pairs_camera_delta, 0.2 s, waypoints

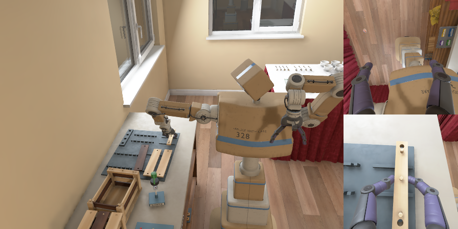R -5 164 2135, 17 41 89, 98 5 -21, 23, tips 0 -19 145, 0 20 146. L 553 127 1368, 6 86 51, -98 -3 17, 126, tips 0 75 146, 0 -74 147. Base. Camera 1271, -6 -86 -50

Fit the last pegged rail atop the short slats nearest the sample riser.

R: position x=-6 y=-22 z=-21 rotation rx=+0.2 ry=+1.7 rz=+1.2 grip=-14 thumb thumb_x=+0 thumb_y=+29 thumb_z=-15 index index_x=+0 index_y=-41 index_z=-23 | L: position x=+0 y=+0 z=+0 | base forward=+0 left=+0 turn_left=+0.0
